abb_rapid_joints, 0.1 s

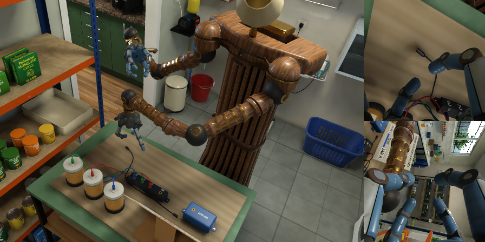R joints 89 46 -47 132 118 -80 20, 491 -318 534, 45 87 -23, 70 -18 69, 56, tips 0 -38 179, 38 0 179, 0 38 179, -38 0 179. L joints -15 66 -74 72 63 -95 77, 565 -316 128, -1 -2 -100, -100 8 1, 28, tips 0 24 163, 146 0 157, 0 -24 163, -146 0 158. Torso joints 439. Base. Camera 1339 731 1364, -58 -50 -65, -71 69 11
T_ROB_R: MoveAbsJ [88.7,46.0,-46.6,132.2,117.8,-80.2,20.1], vmax, fine, tool0;
T_ROB_R: g_MoveTo 56.1;
T_ROB_R: Set_thumb [0.0,-37.7,178.6];
T_ROB_R: Set_index [38.1,0.4,178.7];
T_ROB_R: Set_middle [0.5,38.1,179.1];
T_ROB_R: Set_ring [-38.0,-0.2,178.9];
T_ROB_L: MoveAbsJ [-14.8,66.0,-73.9,72.0,62.9,-95.3,77.2], vmax, fine, tool0;
T_ROB_L: g_MoveTo 27.8;
T_ROB_L: Set_thumb [0.0,23.6,162.9];
T_ROB_L: Set_index [146.3,-0.2,157.1];
T_ROB_L: Set_middle [-0.1,-23.8,162.7];
T_ROB_L: Set_ring [-145.7,-0.3,157.8];
Set_torso [439.3];
Set_base [0.0,0.0,0.0];

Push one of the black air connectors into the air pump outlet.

T_ROB_R: MoveAbsJ [88.6,46.0,-46.7,132.3,117.7,-80.1,20.2], vmax, fine, tool0;
T_ROB_R: g_MoveTo 56.3;
T_ROB_R: Set_thumb [0.0,-38.3,178.6];
T_ROB_R: Set_index [38.1,0.4,178.6];
T_ROB_R: Set_middle [0.5,38.2,179.1];
T_ROB_L: MoveAbsJ [-16.3,65.4,-74.3,68.5,61.4,-94.1,77.4], vmax, fine, tool0;
T_ROB_L: g_MoveTo 28.1;
T_ROB_L: Set_thumb [0.0,23.9,162.9];
T_ROB_L: Set_index [146.6,-0.1,156.5];
T_ROB_L: Set_middle [-0.2,-24.6,162.7];
T_ROB_L: Set_ring [-145.9,-0.3,158.1];
